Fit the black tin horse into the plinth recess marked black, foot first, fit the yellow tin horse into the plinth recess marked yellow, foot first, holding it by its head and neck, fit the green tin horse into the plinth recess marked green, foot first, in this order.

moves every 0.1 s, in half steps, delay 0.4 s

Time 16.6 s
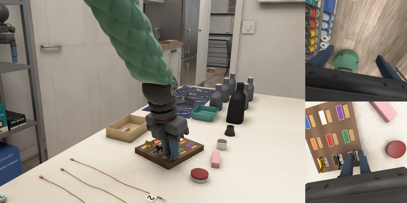C517 R520591418518597519571500429015e452441346 L334547563500600500594500465110e220539532

R496488500
R498482500
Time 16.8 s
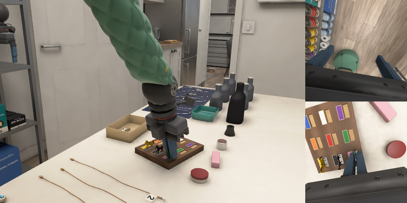C517 R520591418518597518571500429001e452441346 L334547563500600500594500465110e220539532

R504476504
R509476513
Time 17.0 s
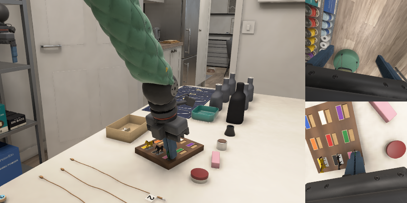C517 R520591418518597518571500429001e452441346 L334547563500600500594500465110e220539532

R523480523
R532488532
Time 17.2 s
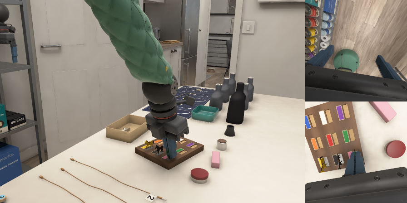C517 R520590418518597518571500429001e452441346 L334547563500600500594500465110e220539532

R534496534
R528502532
